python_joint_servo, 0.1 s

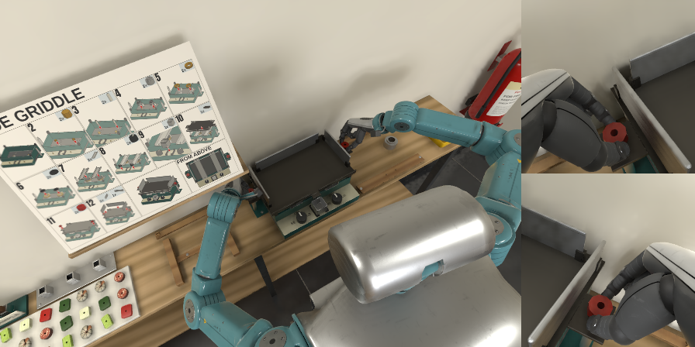R joints 83 70 -70 112 76 -53 52, 544 -260 107, 0 42 -91, 100 0 0, 10, tips 15 30 124, 15 66 125, 6 44 65. L joints 55 29 -30 116 44 -91 56, 545 116 108, 0 -42 -91, -100 1 0, 10, tips 16 -30 124, 16 -65 125, 6 -44 67. Torso joints 241. Base. Camera 71 209 912, 54 -16 -83, -45 -88 -12
right.servo_j([1.455, 1.227, -1.216, 1.960, 1.330, -0.926, 0.909])
right.gripper.move(0.010)
right.move_thumb(0.015, 0.030, 0.124)
right.move_index(0.015, 0.066, 0.125)
right.move_middle(0.006, 0.044, 0.065)
left.servo_j([0.964, 0.508, -0.523, 2.025, 0.768, -1.582, 0.976])
left.gripper.move(0.010)
left.move_thumb(0.016, -0.030, 0.124)
left.move_index(0.016, -0.065, 0.125)
left.move_middle(0.006, -0.044, 0.067)
torso.move(0.241)
base.move(0.000, 0.000, 0.000)

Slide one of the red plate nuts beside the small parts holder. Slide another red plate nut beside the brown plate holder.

right.servo_j([1.463, 1.238, -1.206, 1.956, 1.354, -0.937, 0.889])
right.gripper.move(0.000)
right.move_thumb(0.016, 0.043, 0.121)
right.move_index(0.017, 0.052, 0.121)
right.move_middle(0.006, 0.044, 0.064)
left.servo_j([0.970, 0.520, -0.506, 2.032, 0.789, -1.594, 0.971])
left.gripper.move(0.000)
left.move_thumb(0.017, -0.044, 0.120)
left.move_index(0.017, -0.053, 0.121)
left.move_middle(0.006, -0.044, 0.064)
